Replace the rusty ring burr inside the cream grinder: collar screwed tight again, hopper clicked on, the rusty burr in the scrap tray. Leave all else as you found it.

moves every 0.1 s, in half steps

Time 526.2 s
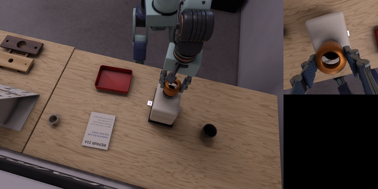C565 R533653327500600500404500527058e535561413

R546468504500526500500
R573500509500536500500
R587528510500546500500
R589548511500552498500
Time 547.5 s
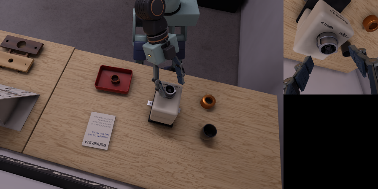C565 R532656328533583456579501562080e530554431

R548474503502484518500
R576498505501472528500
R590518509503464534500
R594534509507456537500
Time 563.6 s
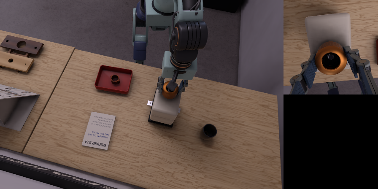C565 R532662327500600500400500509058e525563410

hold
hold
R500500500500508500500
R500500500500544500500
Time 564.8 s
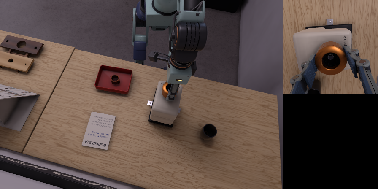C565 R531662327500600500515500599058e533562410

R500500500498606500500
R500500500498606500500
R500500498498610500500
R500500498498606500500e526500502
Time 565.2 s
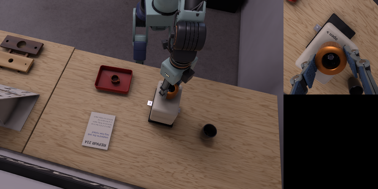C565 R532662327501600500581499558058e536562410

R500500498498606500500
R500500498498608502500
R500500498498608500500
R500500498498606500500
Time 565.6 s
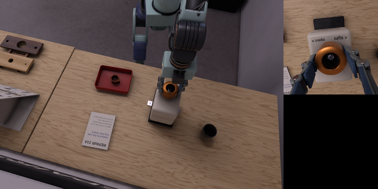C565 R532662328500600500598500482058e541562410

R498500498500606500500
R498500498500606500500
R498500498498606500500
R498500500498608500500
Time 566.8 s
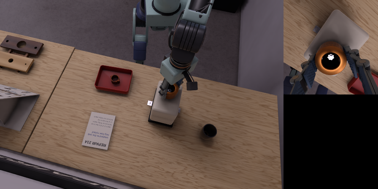C565 R532663327501600500415501447058e555566408

R498500502500606502500
R498500502500608500500
R498500502500600500500
R498500502500562500500
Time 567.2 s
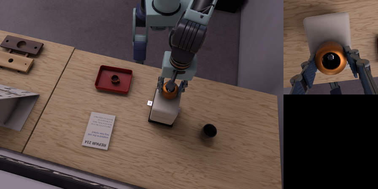C565 R532663327500600499402500519058e561569407

R498500502500524500500
hold
hold
R498500502500498500511
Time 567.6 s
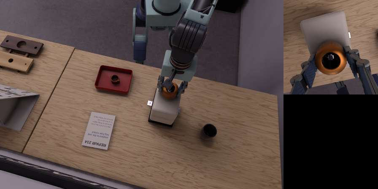C565 R532663327500600499403500523058e562569407

hold
hold
hold
R500500500500492500500
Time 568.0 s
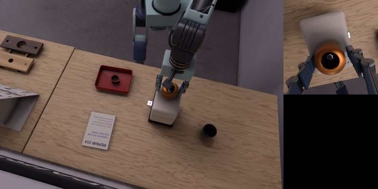C565 R532663327500600499402500522069e562569407

R500500500502456500500
R500500500502416502500
R502500498500396500500
R502500500500394500500
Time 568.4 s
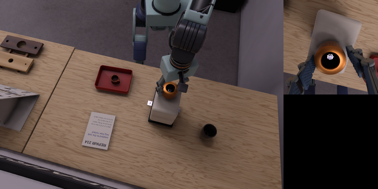C565 R532663327500600500408500461069e558567407

R500498500500394500500
R500500500500394500500
R500500500500392500500
R500500500500392500500
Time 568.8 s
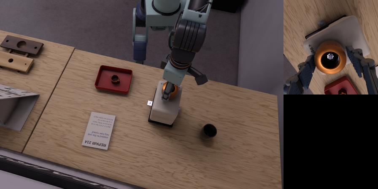C565 R531663327500600500464500407069e552565409

R500500500500394502500
R500500500500394502500
R502500500502394500500
R500500500502392500500
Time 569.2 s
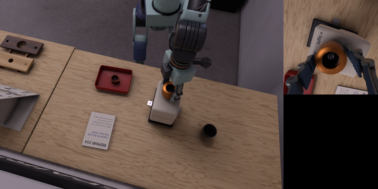C565 R532663327500600500542500409069e547563409

R500500500500394500500
R500500500500394500500
R500500500500394502500
R500500500500396502500
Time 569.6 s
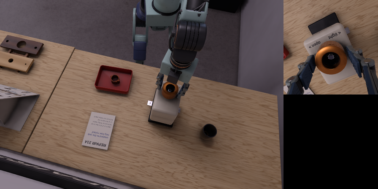C565 R531663327500600499595500467069e542563410

R500498500502394500500
R500500500502394500500
R500502498500392500500e488498501
R500500500500394500500
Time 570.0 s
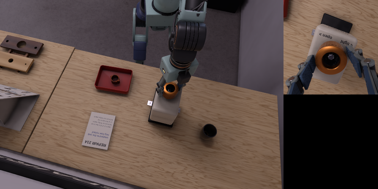C565 R532663327500600499589500545069e538562410

R500500500500392502500
R500500500500394502500
R500500500500394502500
R500500500502394500500
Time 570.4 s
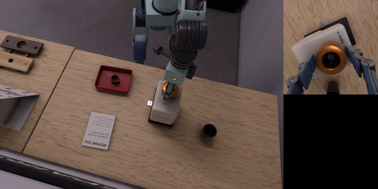C565 R531663327500600499530501595069e535562410

R500500500502392500500
R500500500500394500500
R500500500500394500500
R500500500500394502500
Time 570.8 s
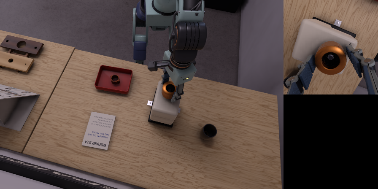C565 R531663327500600500452500588069e531562410

R500500500500394502500
R500500500500394500500
R500500500500392500500
R500500500500400500500
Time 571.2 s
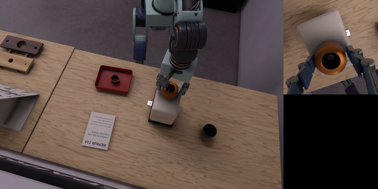C565 R531663327500600499404500528069e526562410

R502500500500436502500
hold
R500500500500498500500
hold
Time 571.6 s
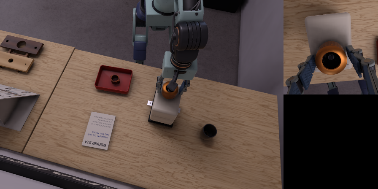C565 R532663327500600499400500509069e525563410

hold
R500500500500500500475
hold
hold
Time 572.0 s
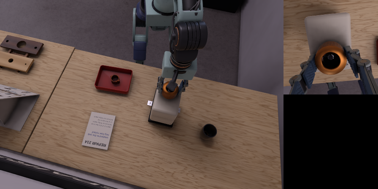C565 R532663327500600499400500509059e525563410

hold
hold
hold
R500500500500508500500
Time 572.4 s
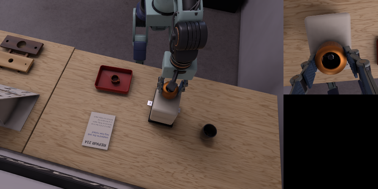C565 R532663327500600499400500510058e525563410

R500500500500544500500
R500500500500582498500
R500500500500600498500
R500500500500604498500
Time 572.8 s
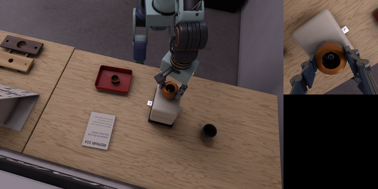C565 R532663327500600500424500565058e528562410

R500500500498606498500
R500500500498604498500
R500500500498604498500
R500500500498606498500e524498502
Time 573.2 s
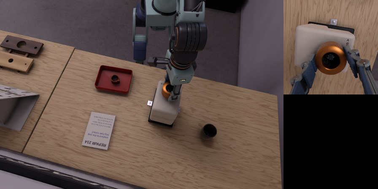C565 R531663327500600501492499600058e531562410

R500500500498604500500
R500500500498606500500
R500500500498604500500
R500500500498604500500
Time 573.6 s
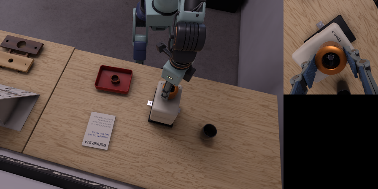C565 R532663327501600500565499576058e536562410

R500500500498606502500
R500500500498606502500
R500500500498604502500
R500500498498606502500
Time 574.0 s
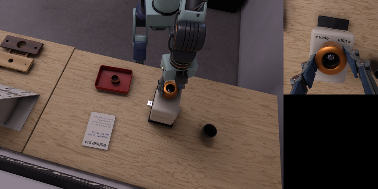C565 R532663327501600500600499506058e539562410

R500500498498604500500
R498500498500604500500
R498500500500604500500
R498500500500608500500
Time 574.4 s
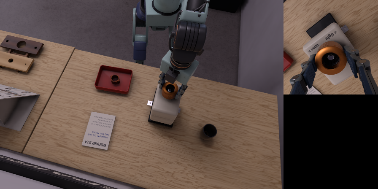C565 R532663327500600500575500434058e543563409

R498500500498606500500
R498500500498606500500
R498500500498604500500
R498500500498606500500e528506499
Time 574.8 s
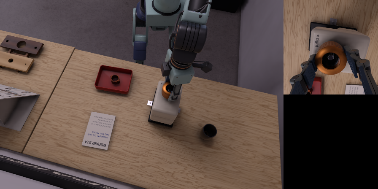C565 R532663327500600500505500400058e548564409

R498500500498604500500
R498500500498602500500
R498500500498606500500
R498500500498606500500
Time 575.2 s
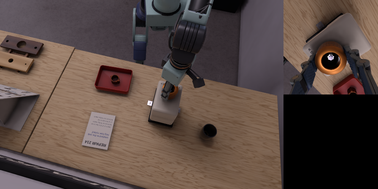C565 R532663327501600500434500425058e553566408

R498500502500606502500
R498500502500602502500
R498500502500574500500
R498500502500546500500
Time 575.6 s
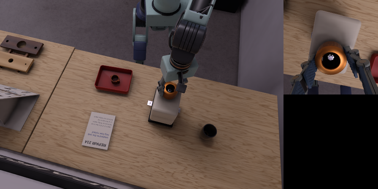C565 R532663327500600500402500480058e558567407

R498500502500534502500
R498500502500532500500
R498500502500532500500
R498500500500530500500
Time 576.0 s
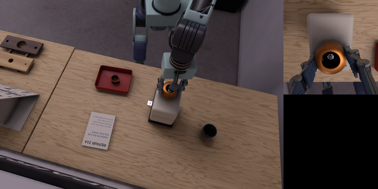C565 R532663327500600500400500502058e560568407

R498500500500522502500
hold
hold
R498500500500512500500
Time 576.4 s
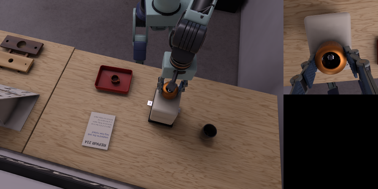C565 R532663327500600499400500510058e561568407

R498500500500522500500
R498500500500516500500
hold
hold
R498500500500510500500
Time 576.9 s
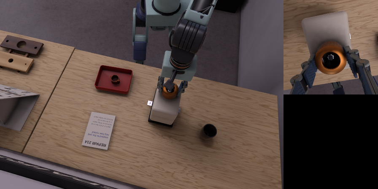C565 R532663327500600499402500517057e562569407

R498500500500514500500
hold
hold
R498500500500506500523
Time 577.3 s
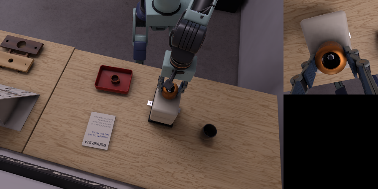C565 R532663327500600499402500521057e562569407

hold
hold
hold
R502496500
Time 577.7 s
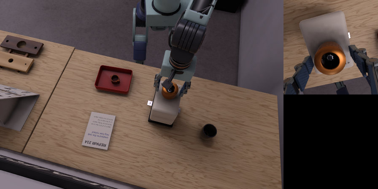C565 R531663327500600499403500523080e562569407

R500472500
R502448500500496500500
R514442497496472502500
R531452495494444503500
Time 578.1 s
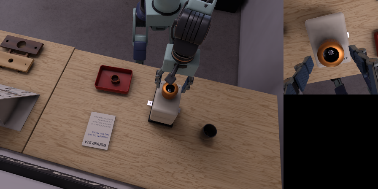C565 R532654327500600498401500515080e561566410

R547470490490424503500
R551492487489418505500
R550506485489416507500
R548512486487414509500
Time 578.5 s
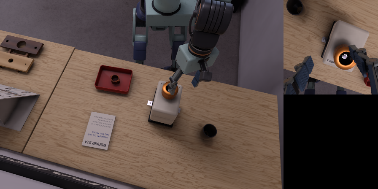C565 R543651324499599490410495456080e559562416

R543514488487414509500
R542516486489414511500
R540518484487414513500
R538520486487414515500
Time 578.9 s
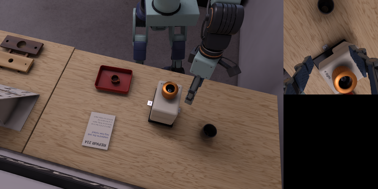C565 R552655321501598481456483412080e557560419

R533520487486416517500
R534522485486416519500
R532522485486418519500
R532524485486416521500
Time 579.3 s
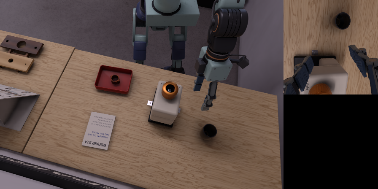C565 R559659318503596472518472406080e555559420

R530528483484416525500
R528530483484418525500
R528530481483420527500
R526532478483418529500
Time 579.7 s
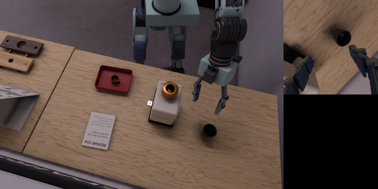C565 R566666314506593463574471440080e553560418

R526538478483418531500
R522540478481420530500
R520544476481424530500
R517546473481430528500
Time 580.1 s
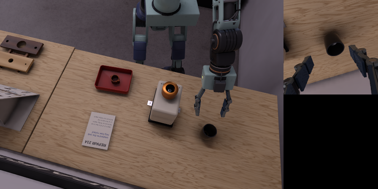C565 R571674309509589455599488496080e550562412

R512540475486450523500
R508532483491468515500
R505516490495486506500
hold
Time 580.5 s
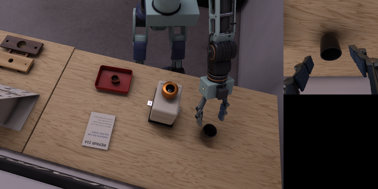C565 R573682305512587451597500524080e549566406

R498498500500500500500
hold
R500502498500500500492
R503518490
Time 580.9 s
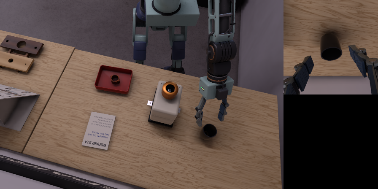C565 R572682305512587451597500524078e549566406

R506538480
R507554473
R507558469
R507552471
